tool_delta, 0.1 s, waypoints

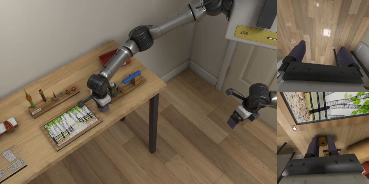R -201 1092 787, 0 100 0, -68 0 74, 27. L 415 1005 648, -16 99 3, 82 11 56, 94. Base. Camera 1108, -2 78 63, 100 2 0

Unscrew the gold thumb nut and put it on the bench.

R500500500500500500512 L500500500 B500500500
